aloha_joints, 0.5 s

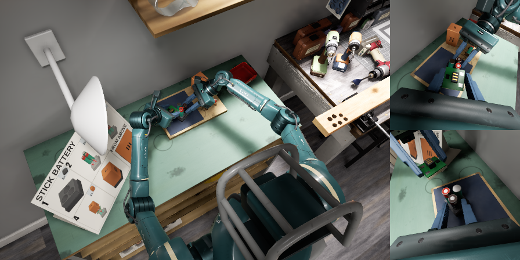R joints 65 28 -60 52 -71 69 -73, 623 -122 938, 12 76 -64, 99 -14 1, 30. L joints 51 3 -29 73 -124 75 -33, 605 -40 999, 29 -71 -65, -92 -39 1, 46. Torso joints 420. Base. Camera 27 227 2014, 39 -27 -88, -50 -87 4
[0.893, 0.061, -0.514, 1.274, -2.158, 1.317, -0.585, 0.42, 1.131, 0.489, -1.053, 0.914, -1.235, 1.202, -1.273, 0.28, 0.420, 0.000, 0.000, 0.000]

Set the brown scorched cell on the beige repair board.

[0.893, 0.060, -0.514, 1.274, -2.158, 1.317, -0.585, 0.38, 1.131, 0.490, -1.053, 0.914, -1.235, 1.202, -1.272, 0.00, 0.420, 0.000, 0.000, 0.000]
